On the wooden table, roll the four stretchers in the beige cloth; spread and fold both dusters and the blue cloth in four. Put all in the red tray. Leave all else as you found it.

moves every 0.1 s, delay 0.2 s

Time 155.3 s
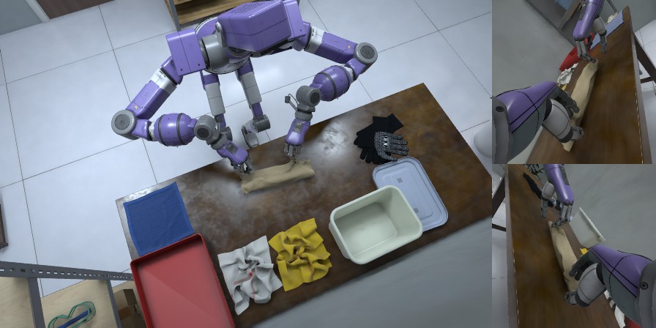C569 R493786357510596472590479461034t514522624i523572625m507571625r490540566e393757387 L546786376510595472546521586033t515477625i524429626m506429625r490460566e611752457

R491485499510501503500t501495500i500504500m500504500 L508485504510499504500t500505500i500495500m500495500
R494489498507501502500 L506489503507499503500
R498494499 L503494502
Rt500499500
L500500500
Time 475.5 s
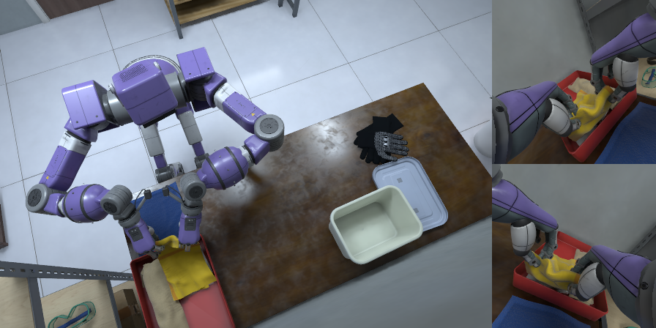C569 R426771285521597491532484407002t515540622i523557624m506558624r490543556e337754318 L448771289483597484498516599001t516459622i523443625m506444624r490457555e518727365

R499500502
L500500500
hold
hold
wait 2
R501500496 L502500496500499500500
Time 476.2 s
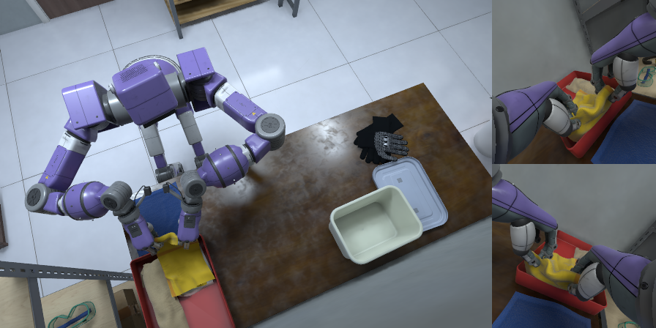C569 R426771286521597491531485406002t515540622i523557624m506558624r490543556e336754318 L448771290483597484499516599001t516459622i523443625m506444624r490457555e519727365

R502501491 L504500492501499500500
R503502486501499501500 L505501488501499500500
R503502483502499501500 L506502485502498501500
R504502481502498501500 L507503484502498501500
R504503481502498500500 L507503484502498500500
R504504482502498500500 L506504485501498500500
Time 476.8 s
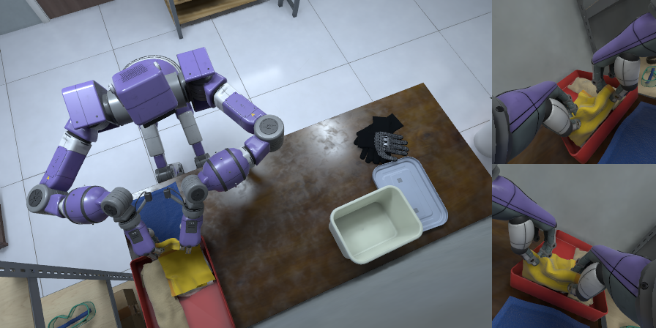C569 R427772280521598493532487406002t515540622i523557624m506558624r490543556e339754317 L450772284483597486496513599001t516459622i523443625m506444624r490457555e517728363

R504505482501498500500 L506505485501497500500e494501494
R505506483501498500500 L506506485501497500500e494501494
R505507483501498500500 L506506485501498500500e494502494
R505507483501498500500 L506508485502498501500e494504494
R505508483501498500500 L506508486e493504493
